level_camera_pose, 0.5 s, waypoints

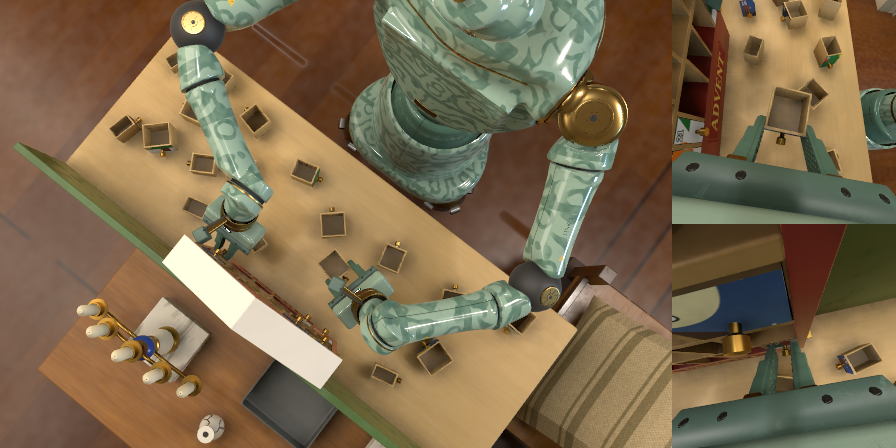R -230 1218 69, -34 83 -44, -79 0 61, 18. L 8 1198 16, -36 83 43, 76 0 64, 47. Base. Camera 1335, 0 100 10, 100 0 0
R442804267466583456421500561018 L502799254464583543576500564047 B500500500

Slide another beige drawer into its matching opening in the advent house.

R445804279471583453415500553053 L496789256447583517530500595037
